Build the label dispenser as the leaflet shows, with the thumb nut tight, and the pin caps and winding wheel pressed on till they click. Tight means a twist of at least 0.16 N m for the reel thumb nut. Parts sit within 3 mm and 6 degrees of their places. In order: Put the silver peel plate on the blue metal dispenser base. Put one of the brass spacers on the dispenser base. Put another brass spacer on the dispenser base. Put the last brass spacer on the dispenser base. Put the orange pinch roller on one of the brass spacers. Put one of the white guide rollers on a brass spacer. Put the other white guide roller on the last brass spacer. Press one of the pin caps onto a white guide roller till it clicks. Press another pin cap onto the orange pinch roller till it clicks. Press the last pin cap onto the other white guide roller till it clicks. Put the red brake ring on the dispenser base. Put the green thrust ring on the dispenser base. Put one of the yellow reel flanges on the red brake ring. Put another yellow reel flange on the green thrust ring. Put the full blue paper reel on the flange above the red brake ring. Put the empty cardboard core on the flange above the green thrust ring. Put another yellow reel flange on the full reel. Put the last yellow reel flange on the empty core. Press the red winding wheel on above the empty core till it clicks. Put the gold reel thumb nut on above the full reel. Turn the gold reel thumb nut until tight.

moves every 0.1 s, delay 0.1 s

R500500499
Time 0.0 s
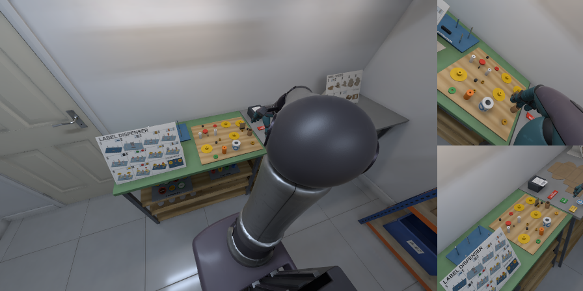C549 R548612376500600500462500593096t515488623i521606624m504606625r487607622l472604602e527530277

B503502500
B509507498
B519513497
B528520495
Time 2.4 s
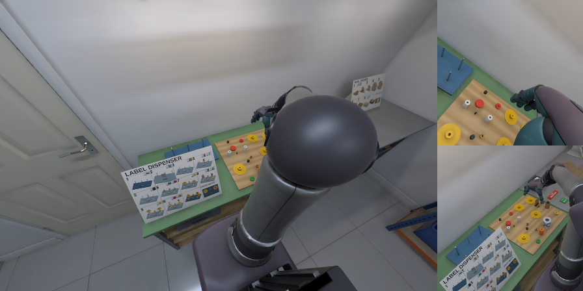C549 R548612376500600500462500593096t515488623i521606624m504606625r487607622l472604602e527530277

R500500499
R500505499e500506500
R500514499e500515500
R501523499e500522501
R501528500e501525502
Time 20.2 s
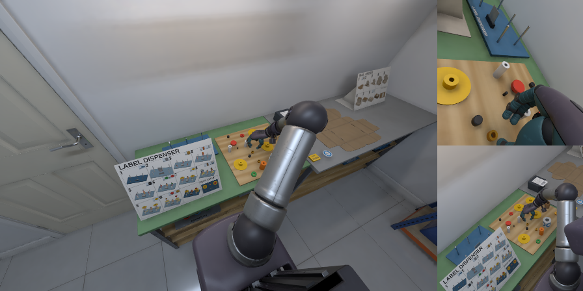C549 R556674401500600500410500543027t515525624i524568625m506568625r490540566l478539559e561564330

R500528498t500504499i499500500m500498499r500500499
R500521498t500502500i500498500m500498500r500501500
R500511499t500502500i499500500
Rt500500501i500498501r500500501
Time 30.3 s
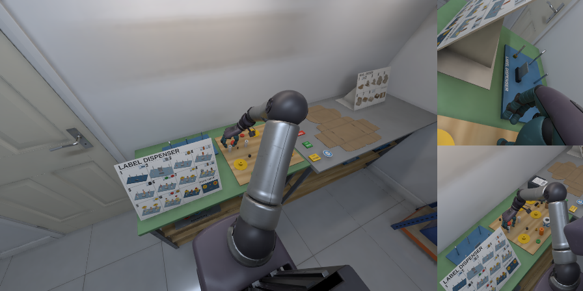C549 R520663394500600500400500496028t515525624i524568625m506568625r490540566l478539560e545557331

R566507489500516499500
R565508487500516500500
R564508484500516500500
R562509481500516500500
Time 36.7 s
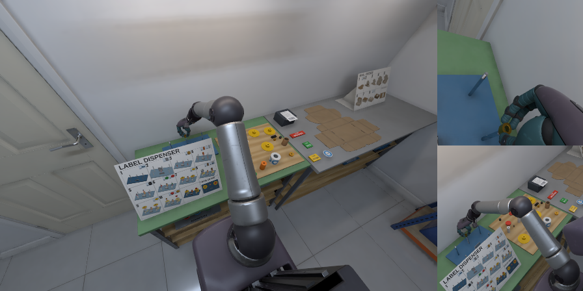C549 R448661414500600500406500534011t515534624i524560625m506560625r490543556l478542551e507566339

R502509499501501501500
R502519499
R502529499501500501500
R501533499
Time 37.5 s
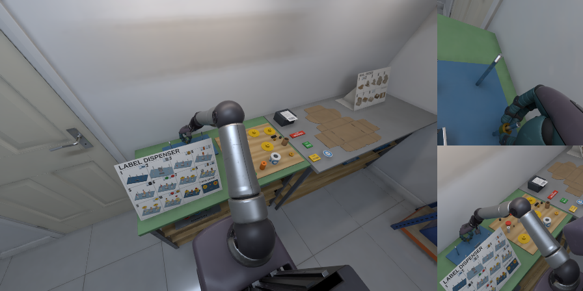C549 R448677414499600501406499534011t514534624i523560625m506560625r490543556l478542551e509573344

R501513499t502509498i499495499m500495498
hold
Ri499495498
hold
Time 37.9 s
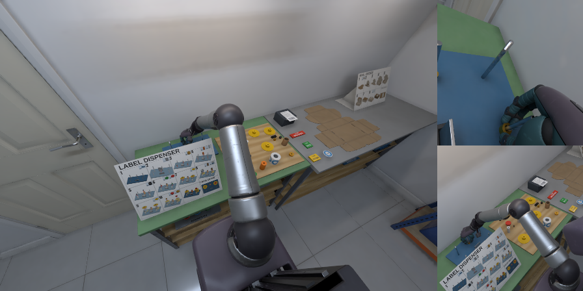C549 R448683414499600501406499534010t514534624i523560625m506560625r490543556l478542551e509577346

hold
Rt501505499i500497500m500498499
Rt500501500i500500501m500499500
Rt500498500i500502500m500502500
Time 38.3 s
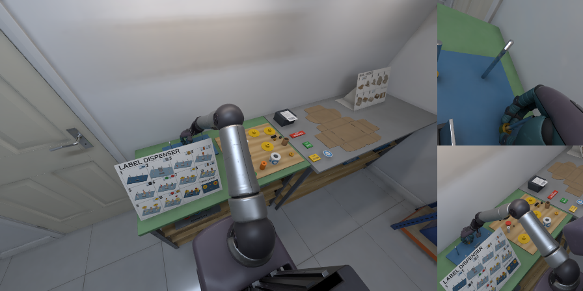C549 R448683414499600501406499534011t515534624i523560625m506560625r490543556l478542551e509577346

Rt500496500i500504500m500504500
hold
Rt500498500i500502500
Rr500498504l500499501
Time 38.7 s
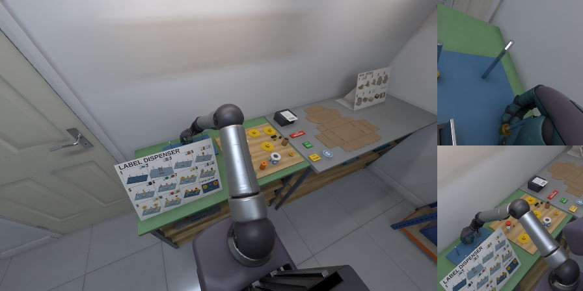C549 R448683414499600501406499534018t514531624i524564626m506563625r490543556l478542551e509577346

Rr500499503l501497503
R501491499t501495500i500504500m500504500r500498507l501498505
R500477499l500499503
R501459499r500500504l500500502e496477485
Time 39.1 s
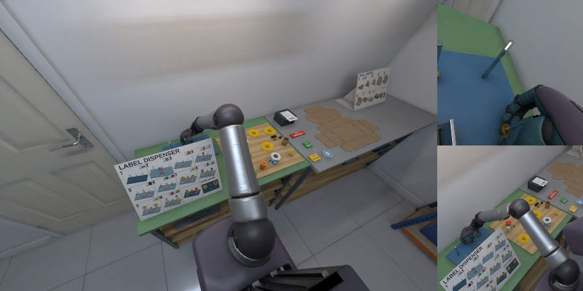C549 R448682414499600501406499534021t514529624i524565625m506565625r490541560l479539554e509576346

R501445499r500500502l500500502e495471480
R509441500500504500500r500500502e499467477
R520446501500510500500e504466475
R533458503500517500500r500500502l500500502
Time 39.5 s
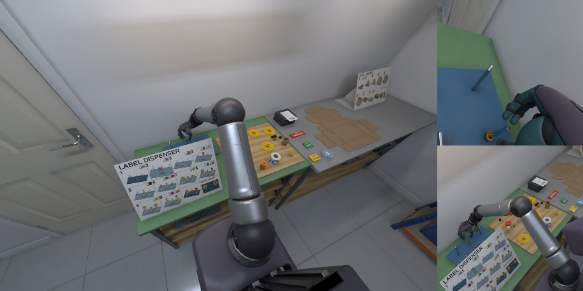C549 R449666414499600502406498535027t515525624i524568626m506568625r490541564l478539557e509567340

R541471503499521501500
R544482504499522501500
R545490504500522500500l501500501
R544495504500522500500
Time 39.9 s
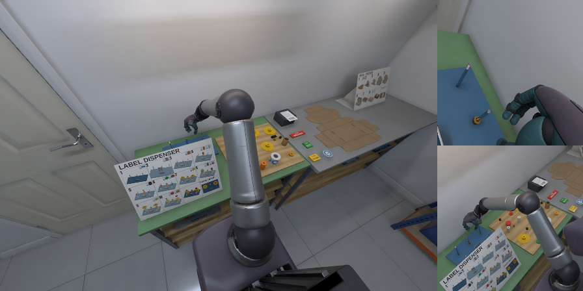C549 R461654416498600501417498555028t515525624i524568626m506568625r490541566l478539559e512556332

R545497504500523500500
R545499503500523500500
R545500503500523500500
R545501503500522500500
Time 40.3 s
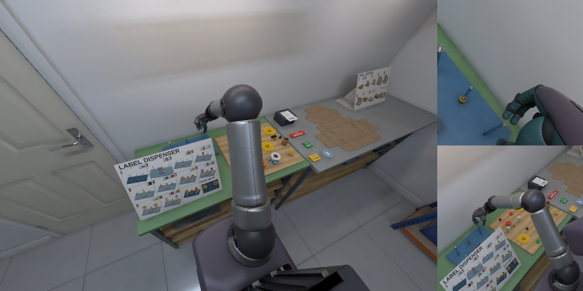C549 R477653417499600502435498576028t515525624i524568626m506568625r490541566l479539560e515551327

R545502504500522500500
R545503504500523499500
R544503504500523499500
R544504503500523500500
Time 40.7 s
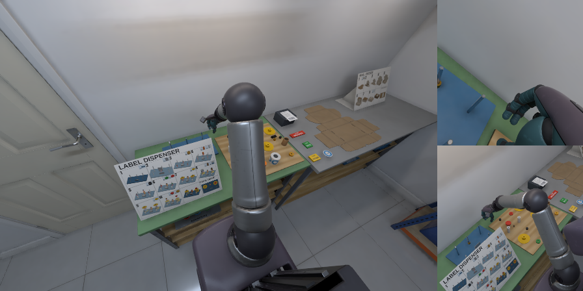C549 R493654419499600502459498591028t515525624i524568626m506568625r490541566l479539560e515549324

R544503504500522500500
R545504503499522500500
R544504504500522500500
R544505504500523500500
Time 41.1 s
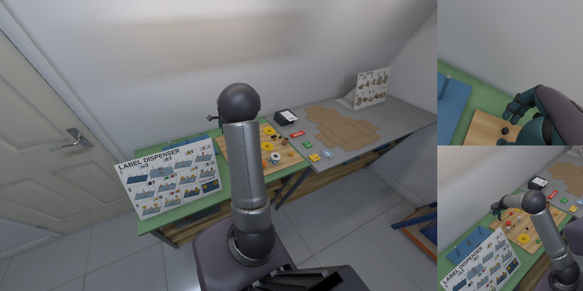C549 R508655421499600502485498599028t515525624i524568626m506568625r490541566l479539560e512549324

R544505504500523500500e476512507
R544505504500523499500
R544506504500523499500
R544505504500522499500
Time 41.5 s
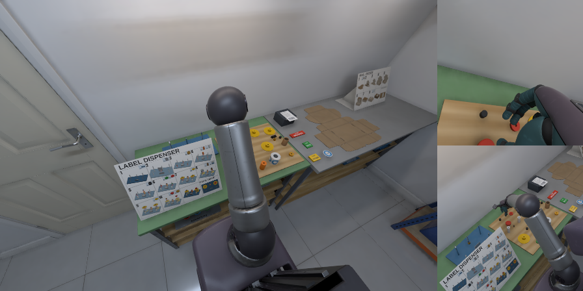C549 R524657423499600501513499599028t515525624i524568626m506568625r490541566l479539560e505553326

R545505503500522500500
R545506503500523500500
R545506503500523500500
R544506504500523500500
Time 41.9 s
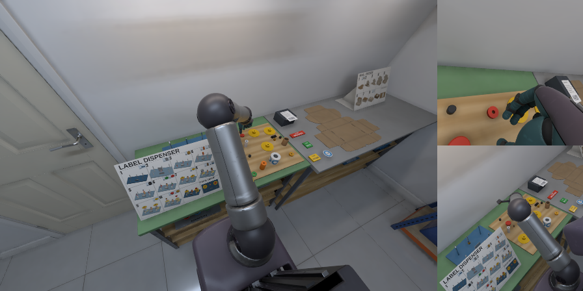C549 R539659424500600501540499592028t515525624i524568626m506568625r490541566l479539560e498560331

R544506504500522500500
R544506504500522499500
R545506504500523499500
R545506504500523500500
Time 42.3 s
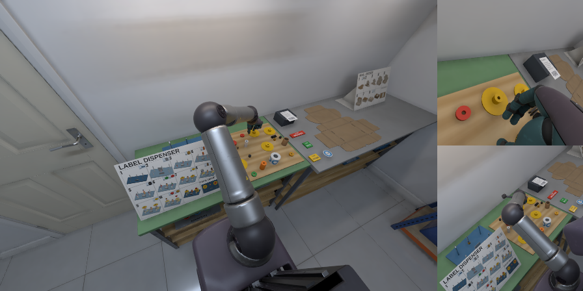C549 R555662426500600501563499577028t515525624i524568626m506568625r490541566l479539560e494570338

R544507503500523500500
R545507503500523500500
R544507503500522500500e512541522
R545506503500522500500e518540522
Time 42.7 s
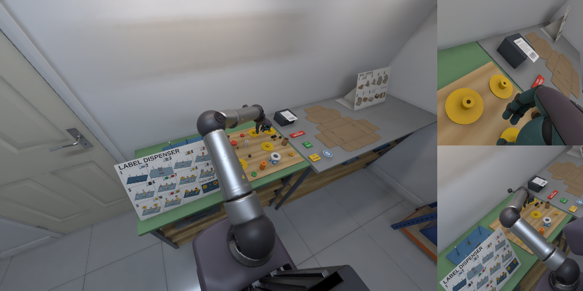C549 R570664427500600501583500556028t515525624i524568626m506568625r490541566l479539560e495583345

R544506504500522500500e524537520
R544507504500523500500
R544507504500523500500
R540507503500520500500
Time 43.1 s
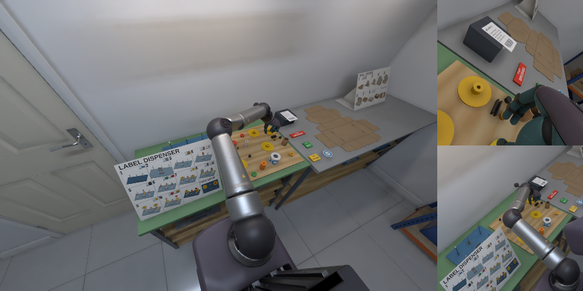C549 R586667429500600501595500532028t515525624i524568626m506568625r490541566l479539560e503596353

R532507502500516500500
R522507500500511500500
hold
R504501499
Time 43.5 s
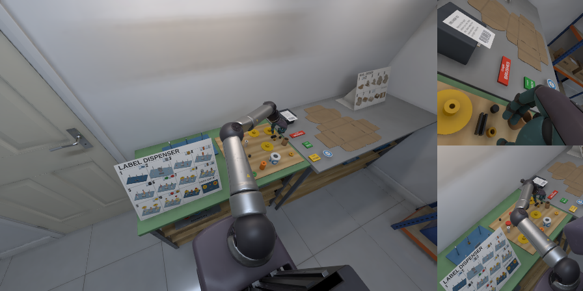C549 R598670430500600500599500511028t515525624i524568626m506568625r490541566l479539560e514605356

R500499499500501500500
hold
hold
R500499499
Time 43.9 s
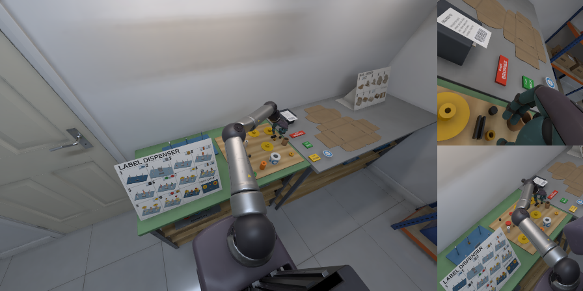C549 R599670430500600500600500508028t515525624i524568626m506568625r490541566l479539560e516606357

hold
hold
R500499499
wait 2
R500509499
R501520499
R501530499
R500532499i500499500
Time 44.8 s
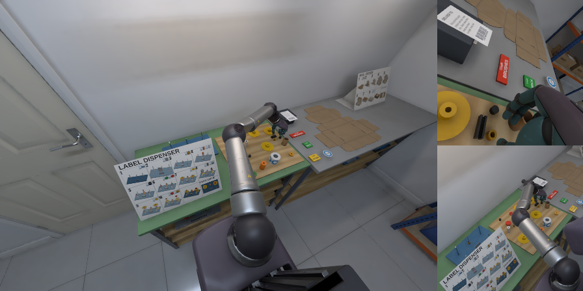C549 R599673430500600500600500509028t515525624i524568626m506568625r490541566l479539560e516607357

R500528499t500504499i500497499m500498499r500500499l500500499
R500520499t500503500i500497500m500497500l499500500
R500511499t500503500i500498500m500498500l500500499
Rt500506499i500497499m500497499r500500498l500500498
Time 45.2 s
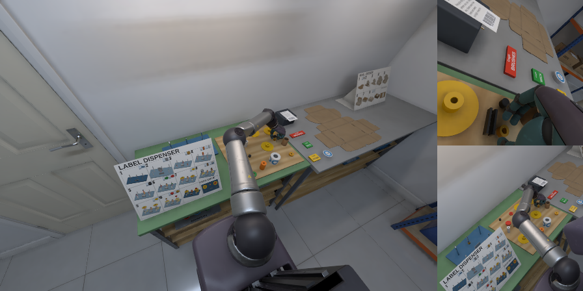C549 R599683430500600500600500509023t515528624i524566625m506566625r490541566l479539559e517613358

Rt500501500i500499500m500499500r500499500l501500500
Rt500504499i500498499m500497499r500500499l501500500
Rt500501501i500497501m500497501r500500501l500500502
Rm500496501l500500501
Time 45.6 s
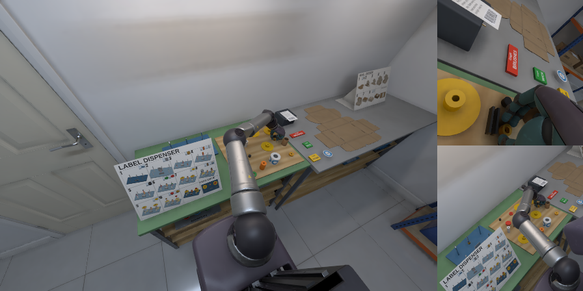C549 R599685431500600500600500508017t515531623i524563625m506563624r490540565l479539559e518613358

Rt500502501i500497501m500496501
Rt500504500i500495500
Rt500501500i500497500m500499499
Rt500504498i500498499m500497498
